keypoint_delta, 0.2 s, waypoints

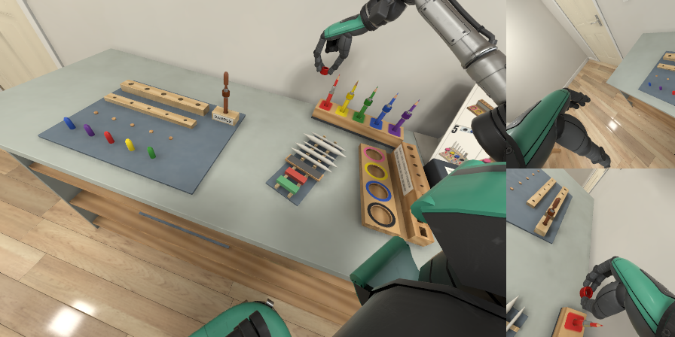R 236 220 592, 8 99 11, -80 0 60, 15, tips 15 30 124, 24 61 125, 6 60 125, -10 43 56, -22 42 51. L -453 -75 98, 0 100 0, 76 0 -65, 96, tips 15 12 123, 21 -106 124, 4 -106 125, -13 -107 122, -28 -104 102. Base. Head -32 39. Camera 1215, 9 76 65, 99 -11 0

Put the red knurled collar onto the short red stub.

R547495532489499513511499493t500509498i499496499m500495498r500500500l500500500 L500500500 B500500500 E500500
